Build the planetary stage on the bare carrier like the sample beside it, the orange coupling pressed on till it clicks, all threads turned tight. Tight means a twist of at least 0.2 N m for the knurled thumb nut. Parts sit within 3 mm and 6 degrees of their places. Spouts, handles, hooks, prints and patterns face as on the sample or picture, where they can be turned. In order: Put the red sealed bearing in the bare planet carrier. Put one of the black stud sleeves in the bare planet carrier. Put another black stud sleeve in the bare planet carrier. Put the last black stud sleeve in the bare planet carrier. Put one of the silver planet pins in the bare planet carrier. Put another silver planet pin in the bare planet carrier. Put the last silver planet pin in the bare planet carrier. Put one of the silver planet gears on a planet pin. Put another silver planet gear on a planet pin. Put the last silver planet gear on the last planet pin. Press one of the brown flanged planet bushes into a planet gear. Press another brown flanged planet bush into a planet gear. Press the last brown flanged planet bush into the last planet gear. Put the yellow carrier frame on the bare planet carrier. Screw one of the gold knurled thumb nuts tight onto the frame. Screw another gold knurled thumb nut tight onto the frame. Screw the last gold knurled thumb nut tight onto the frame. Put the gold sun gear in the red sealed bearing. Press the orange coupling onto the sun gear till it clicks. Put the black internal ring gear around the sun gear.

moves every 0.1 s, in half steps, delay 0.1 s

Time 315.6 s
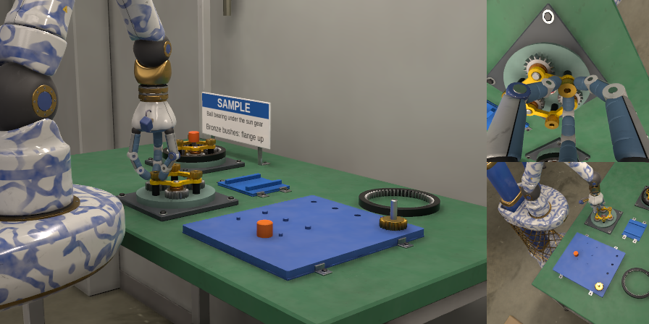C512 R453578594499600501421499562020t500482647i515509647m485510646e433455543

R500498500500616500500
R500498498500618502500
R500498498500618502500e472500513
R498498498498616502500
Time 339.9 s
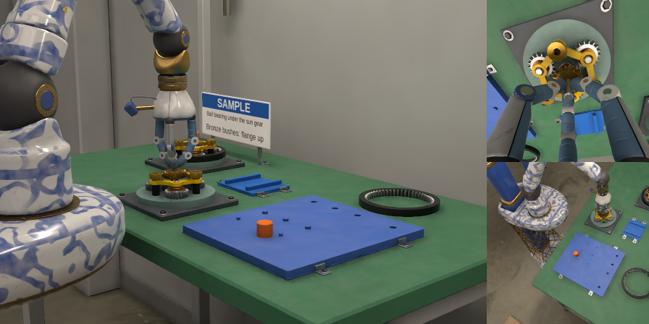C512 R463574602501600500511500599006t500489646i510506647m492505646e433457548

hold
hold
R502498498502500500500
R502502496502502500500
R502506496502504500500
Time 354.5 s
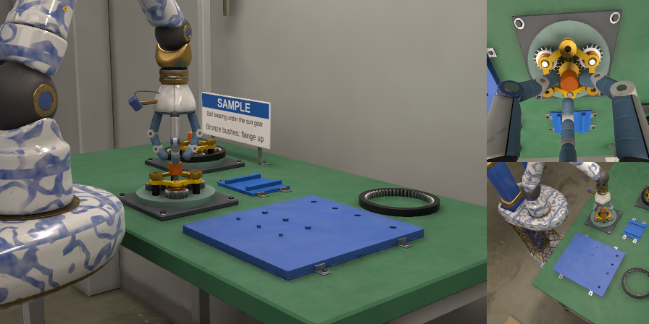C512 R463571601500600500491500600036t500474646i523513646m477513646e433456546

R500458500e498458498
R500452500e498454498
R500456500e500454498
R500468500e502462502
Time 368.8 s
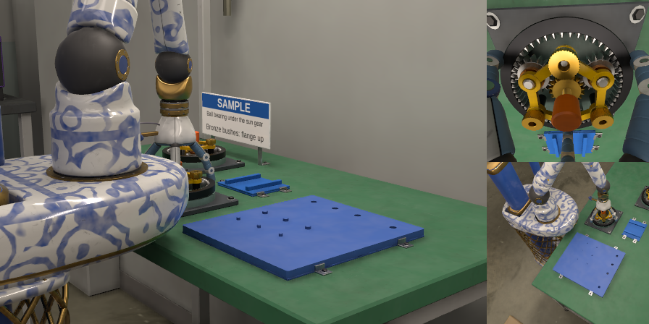C512 R463588602500600500490500599142t500410642i576544643m424544642e455451569

R500508498
R500494500
hold
hold
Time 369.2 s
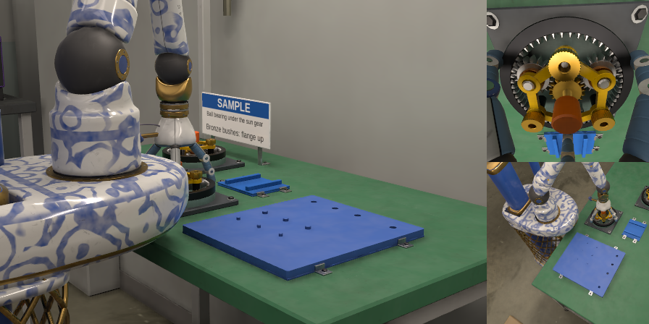C512 R463588602500600500490500599142t500410642i576543643m424544642e454451569

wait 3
R500500498t500517506i482488507m517488507
Rt500506502i494496503m506496503
Rt500499500i501500500m499500500
Rt500499499i501500499m499500499
Rt500498499i501500499m499501499
Rt500498498i501501498m499501498
Rt500494495i505503496m495503496
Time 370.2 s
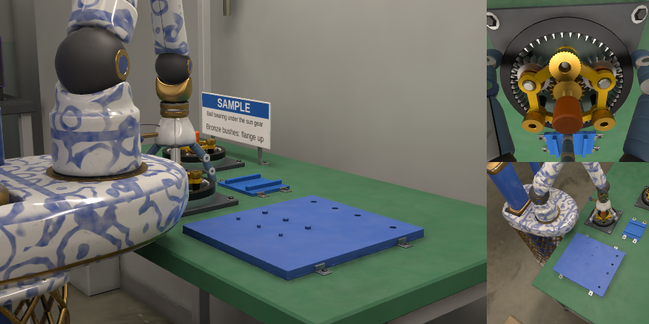C512 R463588602500600500490500599142t500408640i579545641m421545641e455451569

R500500500i506504495m494504495
Rm495503497
hold
hold
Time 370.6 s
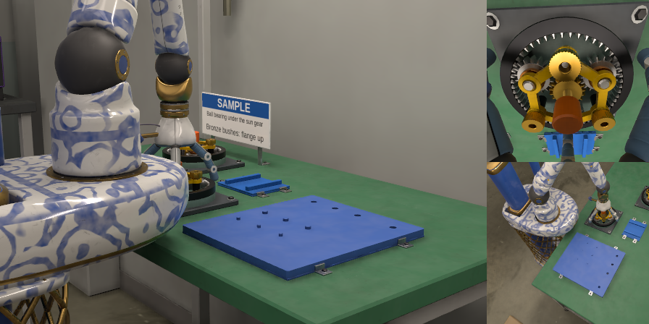C512 R463588602500600500490500599142t500402636i584549636m415549636e455451569

Rt500500501
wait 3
R500484500
R500466500
R500448500
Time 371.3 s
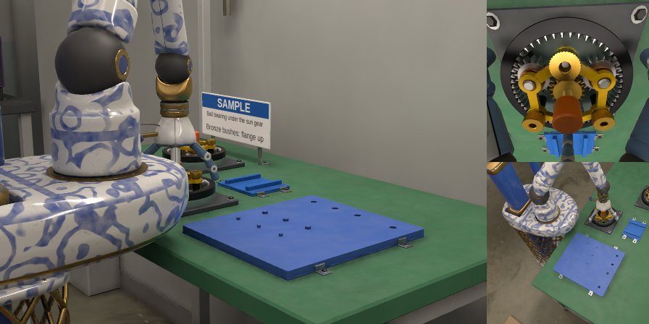C512 R463587602500600500490500599142t500402637i585549636m415549636e454450568

R500438500
R500426500
R498420500
R500430500
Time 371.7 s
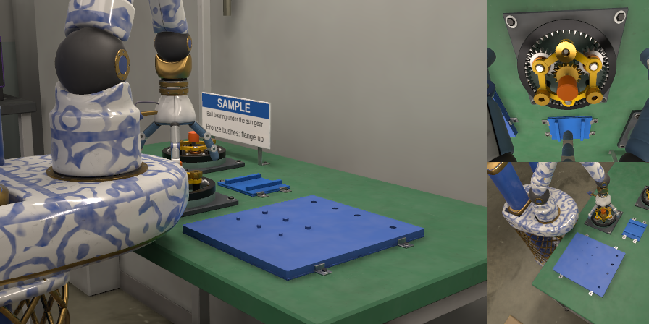C512 R463574602500600500490500599142t500402637i585549636m415549636e452444558

R500448500
R500472502
R500490500
hold
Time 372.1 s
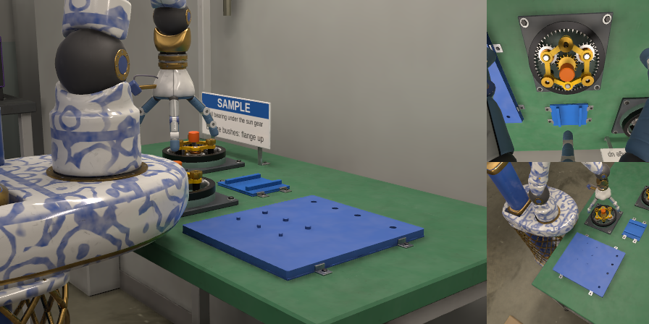C512 R462563602500600500490500599142t500402637i585549636m415549636e449439549

hold
hold
hold
hold
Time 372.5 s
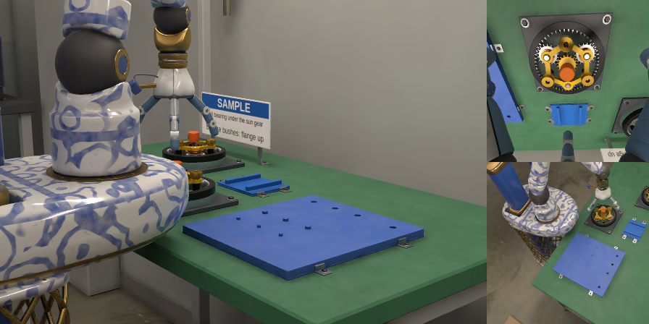C512 R463563602500600500490500599142t500402637i585549636m415549636e449439549

hold
hold
hold
hold
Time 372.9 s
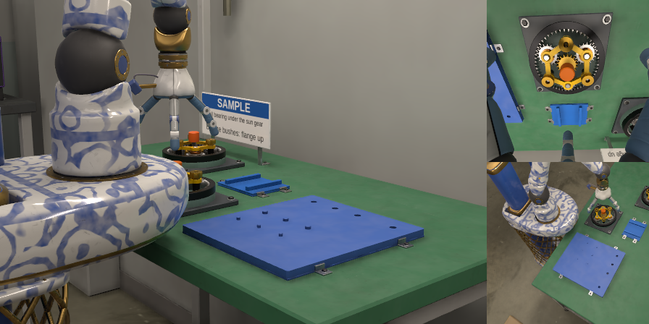C512 R463563602500600500490500599142t500402637i585549636m415549636e449439549

done
